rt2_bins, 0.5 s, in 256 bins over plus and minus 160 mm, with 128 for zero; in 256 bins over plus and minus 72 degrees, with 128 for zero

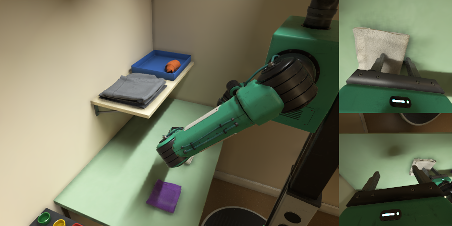R 371 -240 195, 25 8 -96, -34 94 -1, 96. L 482 18 20, 1 -21 -98, -5 98 -21, 60. Base. Camera 63 836 953, 43 -71 -56, -85 -53 2

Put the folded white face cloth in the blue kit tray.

0 128 128 128 128 128 128 33 128 124 128 123 128 128 149 128 128 128
